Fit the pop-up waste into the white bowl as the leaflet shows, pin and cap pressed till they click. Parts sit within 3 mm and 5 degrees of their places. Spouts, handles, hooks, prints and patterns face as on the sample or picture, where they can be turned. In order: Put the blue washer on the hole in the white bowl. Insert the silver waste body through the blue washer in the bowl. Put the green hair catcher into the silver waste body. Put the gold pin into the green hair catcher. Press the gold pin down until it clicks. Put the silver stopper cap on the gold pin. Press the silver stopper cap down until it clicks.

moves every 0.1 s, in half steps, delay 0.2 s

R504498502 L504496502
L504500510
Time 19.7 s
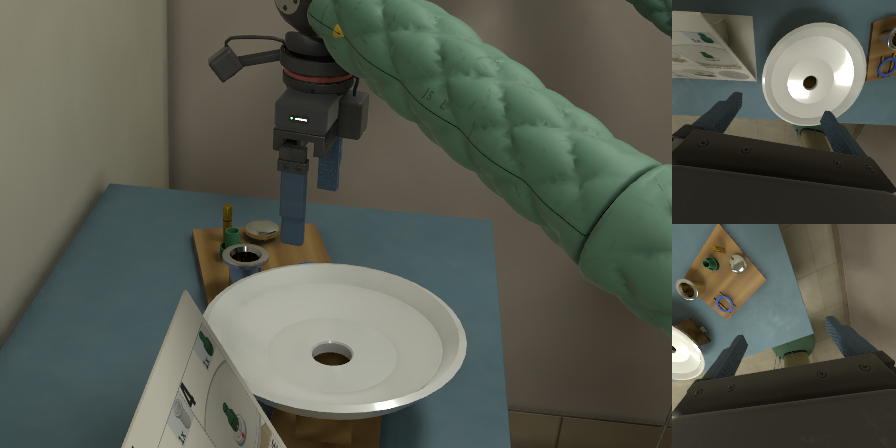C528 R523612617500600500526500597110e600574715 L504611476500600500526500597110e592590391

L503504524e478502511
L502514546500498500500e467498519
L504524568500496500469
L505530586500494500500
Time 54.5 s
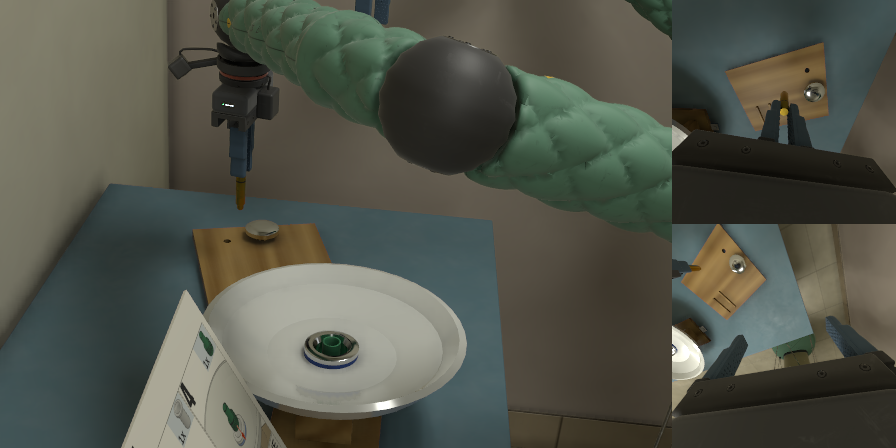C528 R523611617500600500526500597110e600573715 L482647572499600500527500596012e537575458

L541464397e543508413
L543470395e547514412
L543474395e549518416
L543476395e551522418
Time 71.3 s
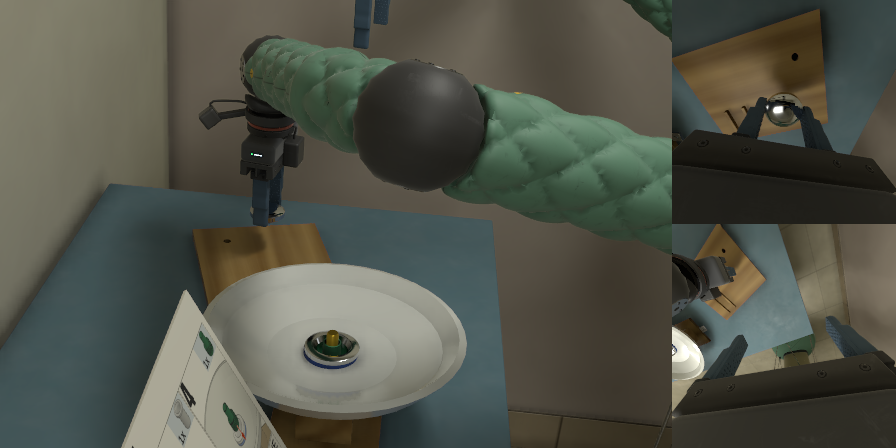C528 R523611617500600500526500597110e600574715 L490667582500600500527500596048e532582465

L523450401e539498415
L523454403e541500419
L523456401e543506417
L523460401e545510419
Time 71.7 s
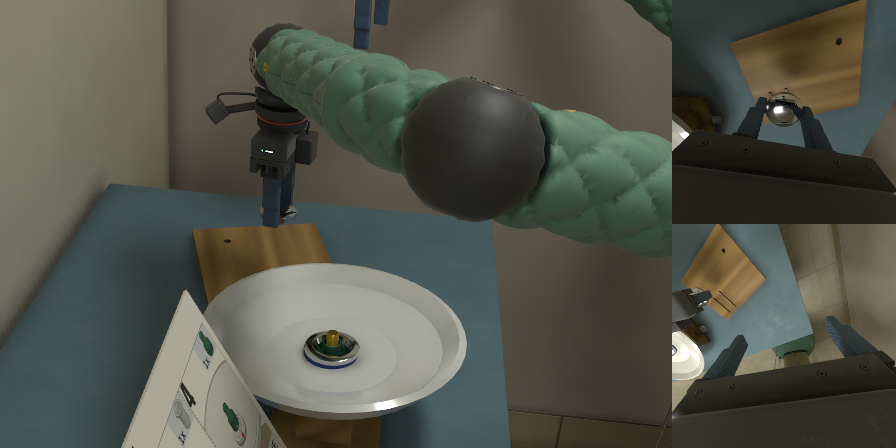C528 R523612617500600500526500597110e600574715 L494657561499600500527500596048e542580445

L523462399e549514420
L523462399e551518422
L525466399e553524424
L525468397e557526424
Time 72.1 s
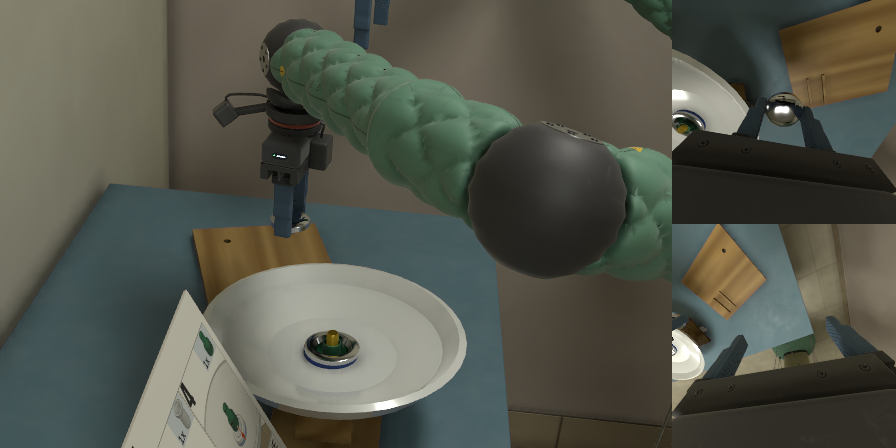C528 R523612616500600500526500597110e600574715 L499650539500600500527500596048e554582425

L526474395e558532426
L525478397e558536430
L523484399e558542434
L523492401e558546438
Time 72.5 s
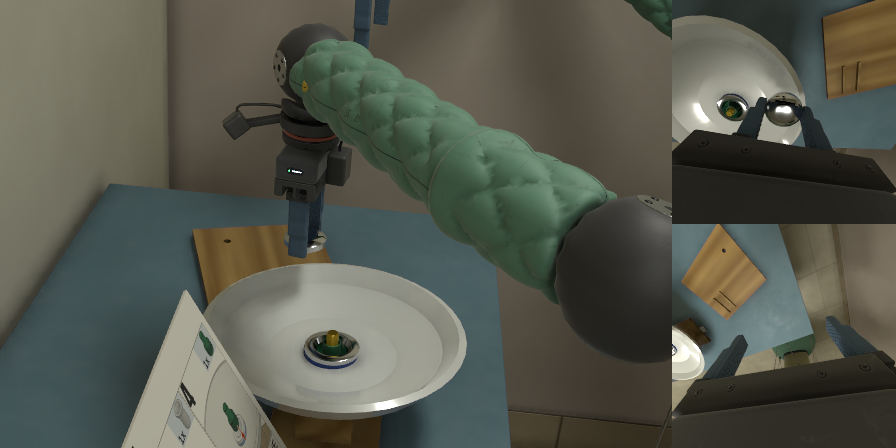C528 R523612616500600500526500597110e600574715 L504645517500600500527500596048e568589408

L521506415e548546450
L516518435e535540463
L511524460e519526481
L507522482
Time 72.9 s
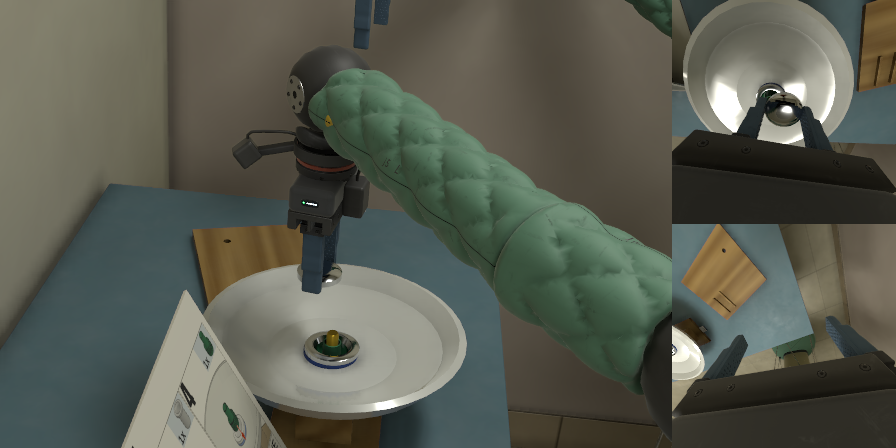C528 R523611616500600500526500597110e600574715 L508646499500600500527500596048e580599395

L504510496
hold
hold
L502496500
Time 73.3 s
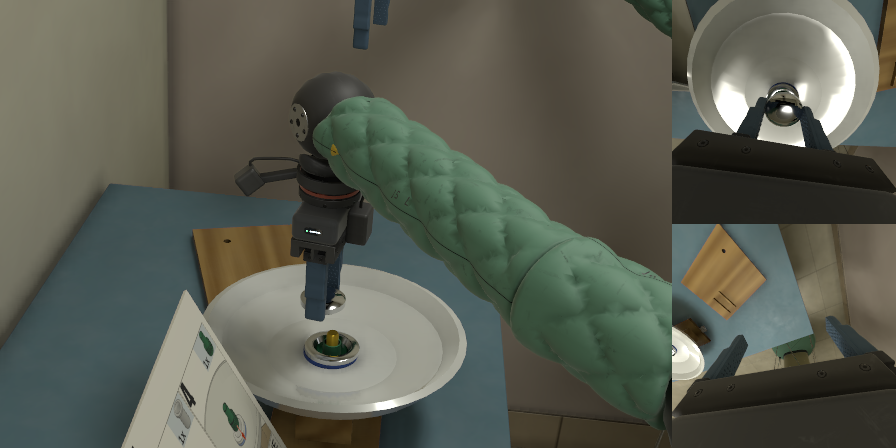C528 R522612617500600500526500597110e600574715 L508650497500600500527500596048e582601394

L502498500
L508504500
L514510498
L516516499
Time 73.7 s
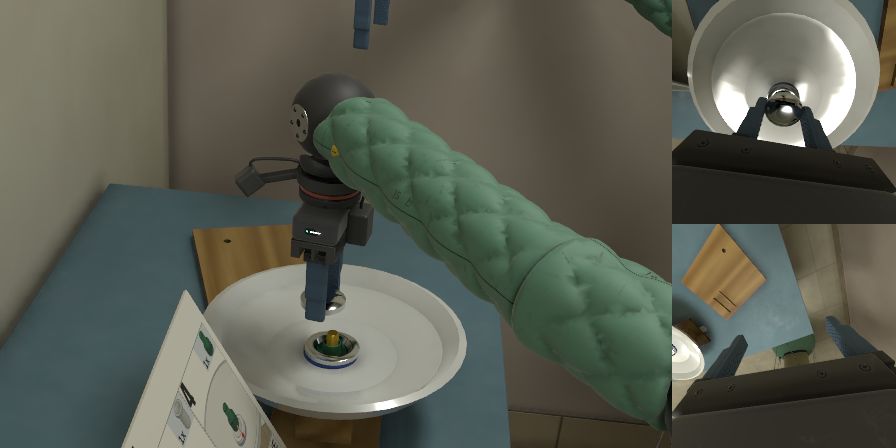C528 R523612616500600500526500597110e600574715 L509650496500600500527500596048e582601394

L516518499
L512518500
L508518500
L504516500
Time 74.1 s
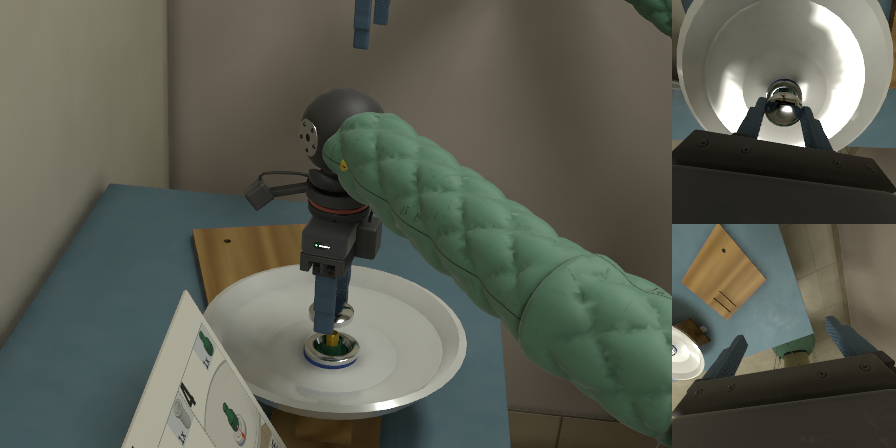C528 R523612617500600500526500597110e600574715 L511654496500600500527500596048e583604392

L502512500
L504508502
L504506502
hold
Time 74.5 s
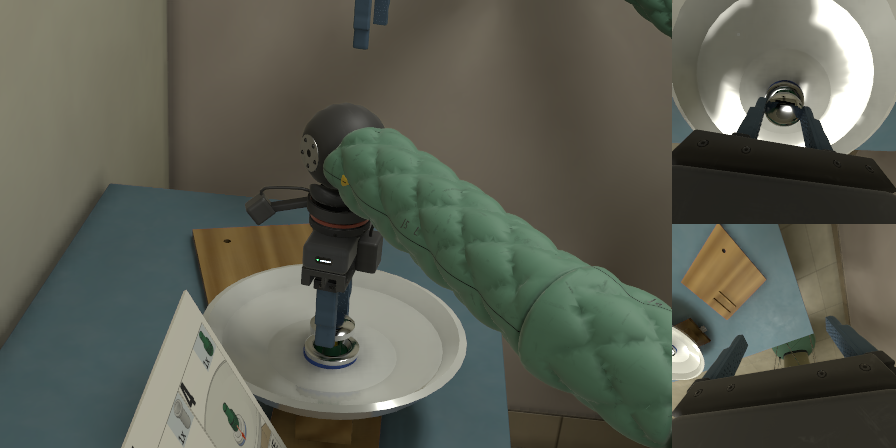C528 R523612617500600500526500597110e600574715 L512658496500600500527500596048e584605392

hold
L502500500500500500510
hold
hold
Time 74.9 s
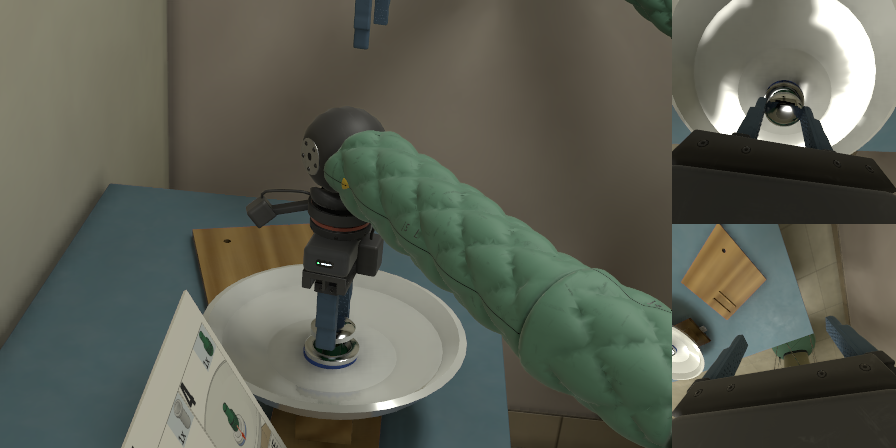C528 R523612617500600500526500597110e600574715 L512658496500600500527500596048e584605392

hold
L504494502
L504482502
L504472502
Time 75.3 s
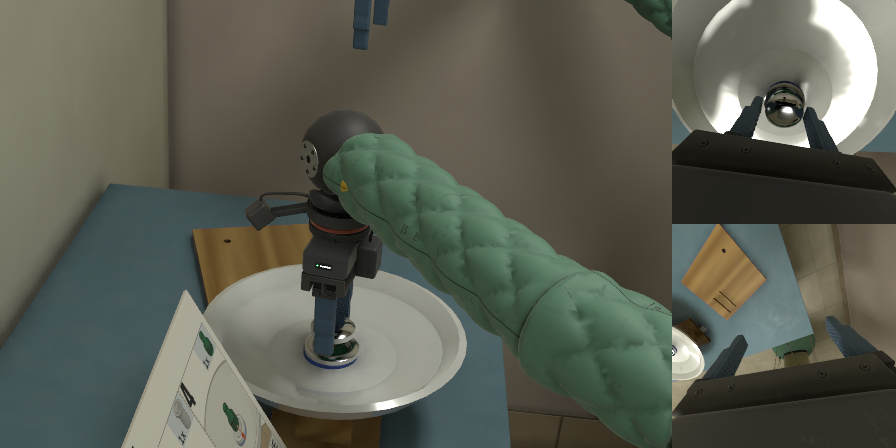C528 R522612617500600500526500597110e600574715 L512659496500600500526500596058e584605392

L502470502
L502476502
L502484500
hold
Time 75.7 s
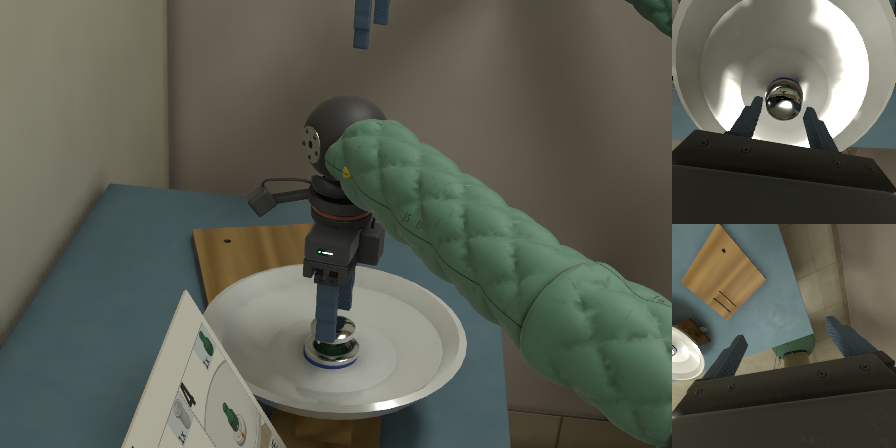C528 R523612617500600500526500597110e600574715 L512654496500600500527500596058e584604392

hold
L502496502500500500460
L502496502500500500460
L502498502500500500460
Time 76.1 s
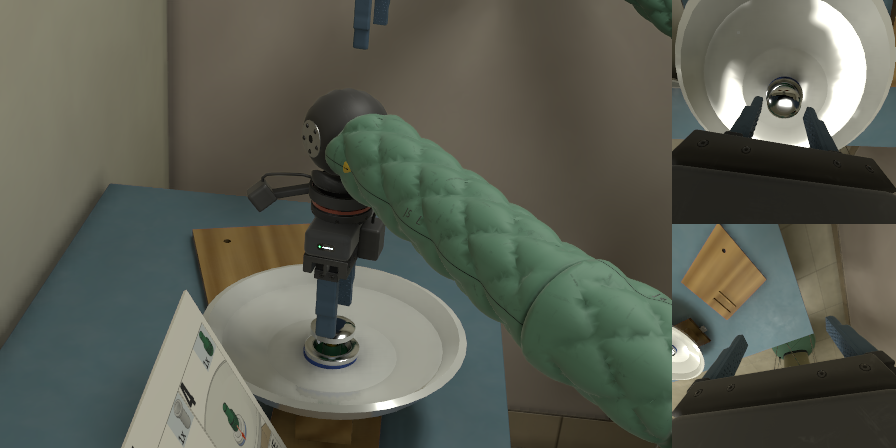C528 R523612617500600500526500597110e600574715 L512653496500600500527500596058e584604392

L504498502500500500460
L504496500500500500470
hold
hold
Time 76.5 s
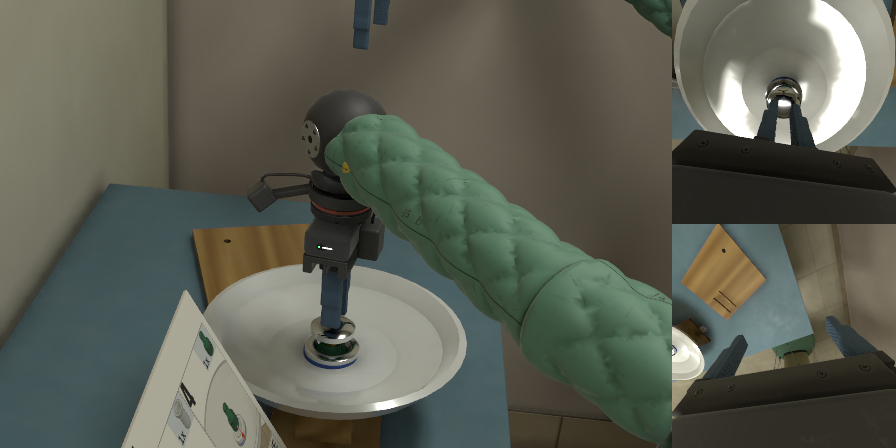C528 R523612617500600500526500597110e600574715 L512653496500600500527500596012e584604392

hold
L502498502
L502502502
L502508502e492490508
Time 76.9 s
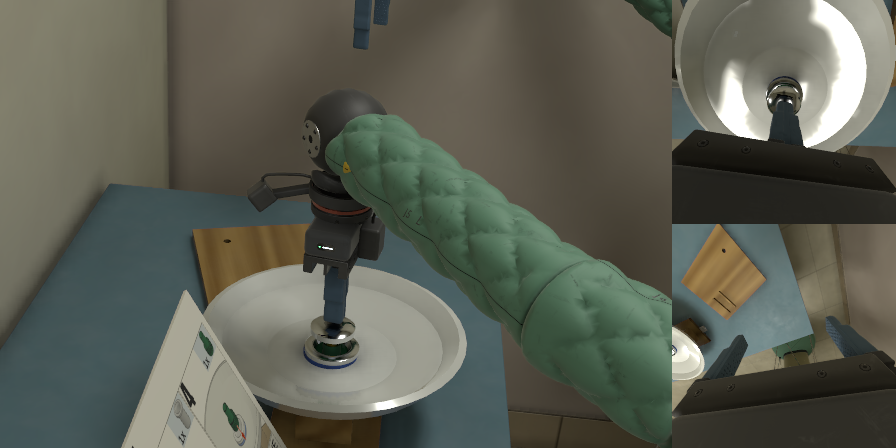C528 R523612617500600500526500597110e600574715 L512653496500600500527500596000e584604392

L502512502e492494506
L502512502
L504516500
L502524500
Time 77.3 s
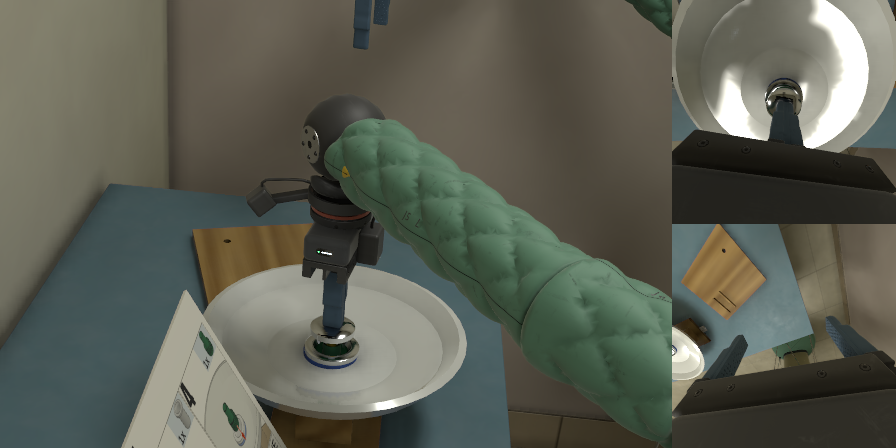C528 R523611617500600500526500597110e600574715 L512655496500600500527500596000e584604392

L502530500
L502532500
L502534500
hold
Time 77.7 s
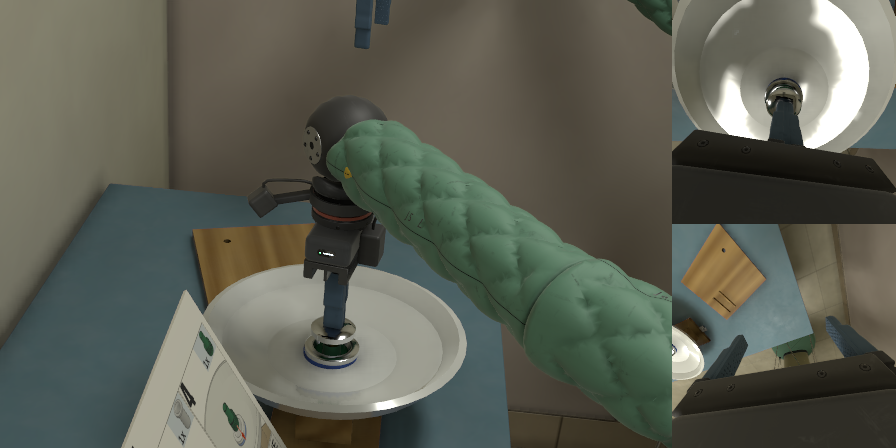C528 R523611617500600500526500597110e600574715 L512655496499600500527500596000e583604392

hold
L502524500
L502514498
L502502498
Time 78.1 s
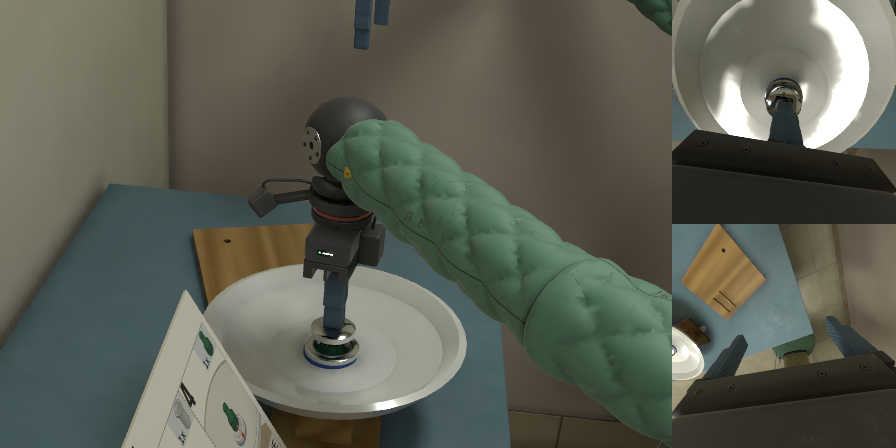C528 R523612617500600500526500597110e599574715 L512655496500600500527500596000e583604392

L502494500500500500540
L504492500500500502540
L504492502500500502540
L506492502500500502540
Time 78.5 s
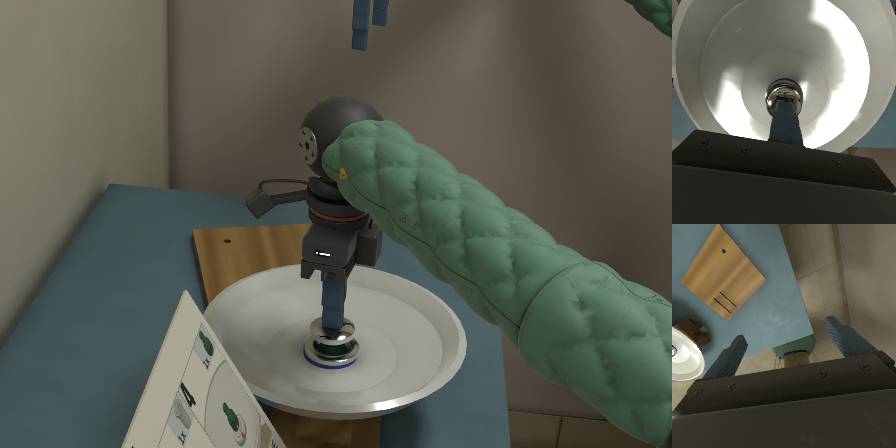C528 R522612616500600500526500597110e600574715 L511655496501600500527500596008e584605392

L504494502500500502529
hold
L502500502
L502508502
